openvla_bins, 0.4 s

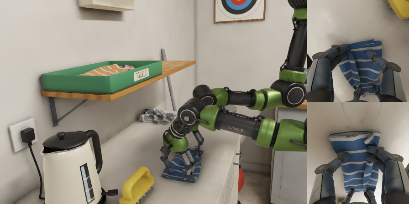R 144 197 1013, 10 96 25, 95 -2 -31, 40, tips 0 -28 145, 12 30 146, -12 28 147. L 84 243 854, 9 97 23, -78 -7 62, 43, tips 0 29 145, 12 -31 146, -12 -32 146. Base. Camera 482, -5 -96 -26

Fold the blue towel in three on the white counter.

132 129 127 128 128 129 255 128 94 119 128 143 128 128 146 127 130 129 126 129 128 130 255 128 161 119 128 114 129 128 114 128 128 128 128
